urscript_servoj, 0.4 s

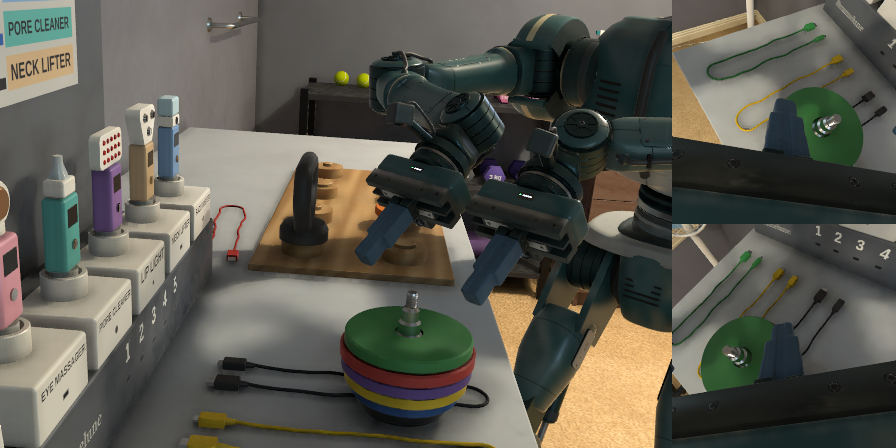R joints 84 19 -87 79 -144 69 73, 679 -69 155, 79 -4 -62, -5 -100 0, 0. L joints 90 21 -97 81 -138 61 73, 678 71 155, 79 -3 -62, -4 -100 -1, 0. Torso joints 360. Base. Camera 1291 433 434, -71 -64 -30, -68 73 6
servoj([1.4728, 0.3282, -1.5269, 1.3772, -2.5148, 1.2025, 1.2728]) # right
rq_move(255) # right
servoj([1.5794, 0.3740, -1.6852, 1.4139, -2.4074, 1.0594, 1.2732]) # left
rq_move(255) # left
set_torso([0.360])
set_base([0.000, 0.000, 0.0000])

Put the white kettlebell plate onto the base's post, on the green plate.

servoj([1.4234, 0.5364, -1.5416, 1.6682, -2.5167, 1.1962, 1.2711]) # right
rq_move(254) # right
servoj([1.5534, 0.3392, -1.7142, 1.5996, -2.4661, 1.2736, 1.5226]) # left
set_base([0.000, 0.000, -0.0002])
